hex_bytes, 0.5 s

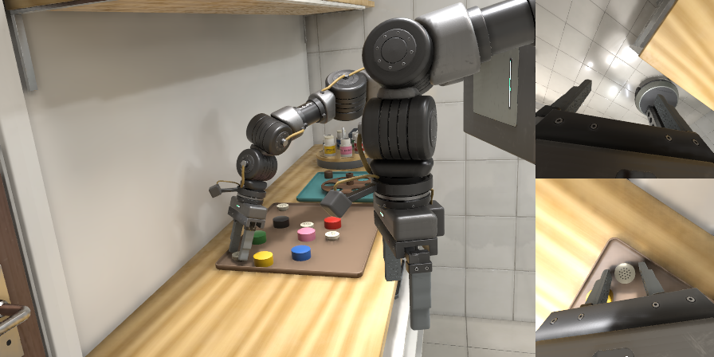R -117 478 1119, -31 94 -15, -44 0 90, 49. L 139 322 576, 0 100 0, -2 0 100, 110. Base. Camera 504, -3 27 96, 100 10 0

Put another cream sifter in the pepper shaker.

8057FE808800800800C79800800800800800800000800800800
